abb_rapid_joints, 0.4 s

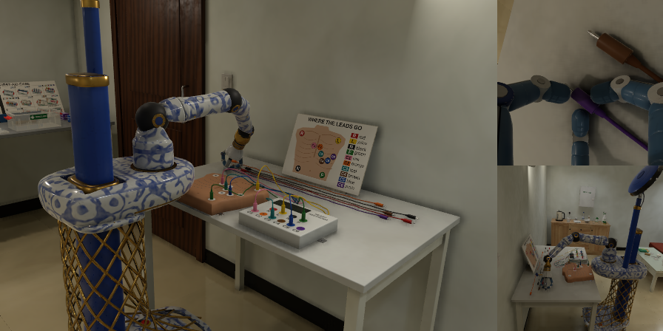R joints 9 79 40 63 -12 41 100, 639 244 7, 2 52 -85, -1 -85 -52, 23, tips 0 -19 132, 17 10 132, -17 10 132. Torso joints 590. Base. Camera -760 -1255 614, 69 67 -28, 70 -71 3
MoveAbsJ [8.8,78.5,40.3,63.4,-12.0,40.9,100.3], vmax, fine, tool0;
g_MoveTo 22.9;
Set_thumb [0.0,-19.2,132.5];
Set_index [16.8,10.0,131.7];
Set_middle [-16.7,10.0,132.0];
Set_torso [590.0];
Set_base [0.0,0.0,0.0];

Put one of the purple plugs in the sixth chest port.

MoveAbsJ [11.0,80.5,42.6,63.1,-11.0,40.6,97.5], vmax, fine, tool0;
g_MoveTo 24.2;
Set_thumb [0.0,-19.8,132.4];
Set_index [17.2,10.3,132.8];
Set_middle [-17.1,9.6,133.0];
